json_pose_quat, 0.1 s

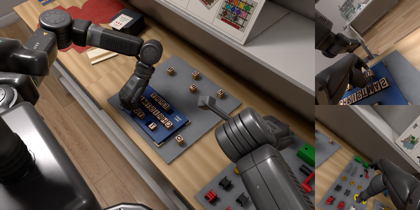R 434 -211 1032, 0 0 -100, 100 0 0, 96, tips 15 -12 123, 21 106 124, 4 106 125, -13 107 122, -28 104 102. L 362 240 830, -2 -1 -100, 100 3 -2, 6, tips 14 -33 124, 16 -63 125, 7 -45 63, -10 -43 57, -22 -42 52. Base. Camera 115 -338 1612, 32 52 -79, 77 -63 -11
{"right": {"position": [0.434, -0.211, 1.032], "rotation": [0.001, -0.707, -0.707, 0.001], "gripper": 0.096, "thumb": [0.015, -0.012, 0.123], "index": [0.021, 0.106, 0.124], "middle": [0.004, 0.106, 0.125], "ring": [-0.013, 0.107, 0.122], "little": [-0.028, 0.104, 0.102]}, "left": {"position": [0.362, 0.240, 0.830], "rotation": [0.005, -0.697, -0.717, 0.009], "gripper": 0.006, "thumb": [0.014, -0.033, 0.124], "index": [0.016, -0.063, 0.125], "middle": [0.007, -0.045, 0.063], "ring": [-0.010, -0.043, 0.057], "little": [-0.022, -0.042, 0.052]}, "base": [0.000, 0.000, 0.000]}

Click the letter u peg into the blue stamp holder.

{"left": {"position": [0.361, 0.239, 0.821], "gripper": 0.000, "thumb": [0.019, -0.068, 0.106], "index": [0.022, -0.027, 0.106], "ring": [-0.010, -0.043, 0.056], "little": [-0.021, -0.041, 0.051]}}
